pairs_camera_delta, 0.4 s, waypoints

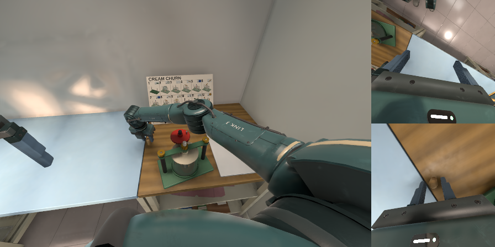R -208 87 685, 4 60 80, 98 11 -13, 37. L -323 85 217, 0 75 66, -91 27 -31, 110. Base. Camera 1408, 0 -75 -66

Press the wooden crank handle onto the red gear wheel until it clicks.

R: position x=+0 y=+10 z=+9 rotation rx=+0.1 ry=+0.0 rz=+0.0 | L: position x=+0 y=+0 z=+0 | base forward=+0 left=+0 turn_left=+0.0
